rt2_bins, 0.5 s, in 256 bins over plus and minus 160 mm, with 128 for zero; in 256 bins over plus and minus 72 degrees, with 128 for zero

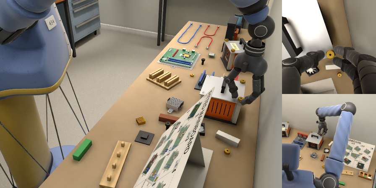R 871 -252 137, 0 0 -100, 67 -74 0, 20, tips 0 -22 176, 15 21 178, -15 20 178. Base. Camera 463 -979 662, 4 82 -57, 100 -4 1

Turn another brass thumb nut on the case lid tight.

0 128 128 128 128 128 130 238 128 132 129 128 123 128 128 124 129 128 128 128
